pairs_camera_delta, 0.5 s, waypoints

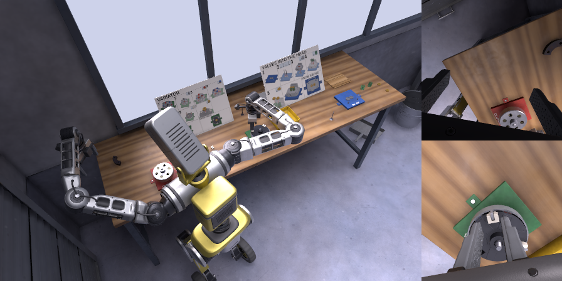R 235 -83 1690, 9 64 77, 8 -77 63, 26. L -568 108 1393, 9 64 77, 21 -77 61, 110. Base. Camera 1371, -9 -63 -77

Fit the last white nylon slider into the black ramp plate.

R: position x=-112 y=+16 z=-26 rotation rx=-1.8 ry=-9.6 rz=-11.7 grip=+5 | L: position x=+0 y=+0 z=+0 | base forward=+0 left=+0 turn_left=+0.0
